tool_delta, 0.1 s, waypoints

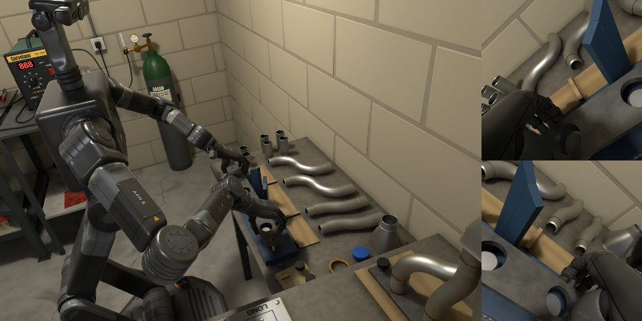R -27 807 860, -1 100 0, 95 1 31, 52, tips 15 15 125, 21 81 126, 4 81 126, -13 82 122, -28 77 109. L -128 807 1170, 0 100 0, -95 0 -31, 52, tips 15 -15 124, 20 -81 126, 4 -81 126, -13 -82 122, -28 -77 109. Base. Camera 876, -7 53 84, 99 13 0

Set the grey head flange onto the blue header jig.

R500500498499500500485t503542486i500476495m500486497r500494499l500500500 L499501498500501500485t503458485i500524495m500515497r500506499l500500500 B500500500
